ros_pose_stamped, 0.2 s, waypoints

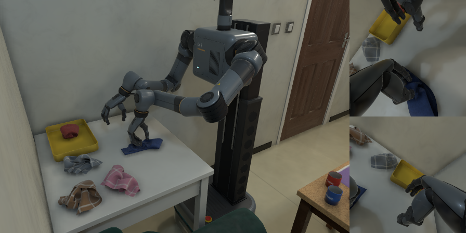R 541 -193 881, 1 0 -100, 99 -15 1, 62, tips 17 7 124, 27 86 125, 6 86 124, -16 87 121. L 460 -44 824, -39 15 -91, -85 31 42, 21, tips 17 -28 123, 25 -65 125, 6 -66 125, -14 -65 121. Base. Camera 859 926 1477, -45 -77 -46, -86 51 0
right_pose: {position: {x: 0.5414, y: -0.1932, z: 0.8810}, orientation: {x: 0.757, y: 0.653, z: 0.005, w: 0.001}}
right_gripper: {position: 0.0621}
right_thumb: {thumb_x: 0.0173, thumb_y: 0.0072, thumb_z: 0.1236}
right_index: {index_x: 0.0271, index_y: 0.0858, index_z: 0.1246}
right_middle: {middle_x: 0.0056, middle_y: 0.0858, middle_z: 0.1242}
right_ring: {ring_x: -0.0161, ring_y: 0.0865, ring_z: 0.1212}
left_pose: {position: {x: 0.4602, y: -0.0445, z: 0.8239}, orientation: {x: 0.560, y: -0.800, z: -0.178, w: 0.122}}
left_gripper: {position: 0.0213}
left_thumb: {thumb_x: 0.0171, thumb_y: -0.0278, thumb_z: 0.1232}
left_index: {index_x: 0.0252, index_y: -0.0654, index_z: 0.1247}
left_middle: {middle_x: 0.0056, middle_y: -0.0658, middle_z: 0.1248}
left_ring: {ring_x: -0.0142, ring_y: -0.0653, ring_z: 0.1207}
base: {forward: 0.0000, left: 0.0000, turn_left: 0.000}

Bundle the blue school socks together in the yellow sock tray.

right_pose: {position: {x: 0.5414, y: -0.1934, z: 0.8806}, orientation: {x: 0.757, y: 0.653, z: 0.005, w: 0.001}}
right_gripper: {position: 0.0622}
right_thumb: {thumb_x: 0.0171, thumb_y: 0.0067, thumb_z: 0.1237}
right_index: {index_x: 0.0268, index_y: 0.0860, index_z: 0.1246}
right_middle: {middle_x: 0.0056, middle_y: 0.0860, middle_z: 0.1243}
right_ring: {ring_x: -0.0159, ring_y: 0.0860, ring_z: 0.1211}
left_pose: {position: {x: 0.4664, y: -0.0474, z: 0.8408}, orientation: {x: 0.560, y: -0.800, z: -0.178, w: 0.121}}
left_gripper: {position: 0.0211}
left_thumb: {thumb_x: 0.0170, thumb_y: -0.0277, thumb_z: 0.1232}
left_index: {index_x: 0.0254, index_y: -0.0660, index_z: 0.1249}
left_middle: {middle_x: 0.0056, middle_y: -0.0662, middle_z: 0.1243}
left_ring: {ring_x: -0.0146, ring_y: -0.0653, ring_z: 0.1207}
